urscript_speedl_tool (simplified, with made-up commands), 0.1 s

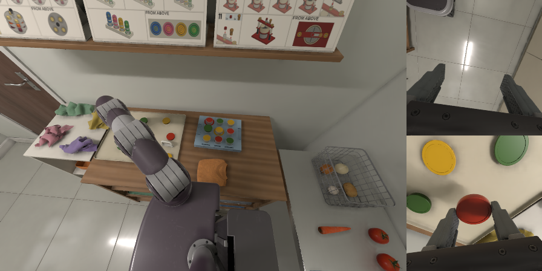R -519 751 557, -16 97 16, -71 0 -71, 56. L -409 651 -474, 0 100 0, -7 0 -100, 94. Base. Head -86 57. Camera 842, 0 84 54, 100 0 0

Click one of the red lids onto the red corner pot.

right: speedl(in_tool([0.103, -0.179, -0.111, 0.08, -0.04, 0.36]), a=5)
right: rq_move(136)
left: speedl(in_tool([0.000, 0.000, 0.000, 0.00, 0.00, 0.00]), a=5)
left: rq_move(0)
set_base([0.000, 0.000, 0.00])
set_head([0.00, 0.00])
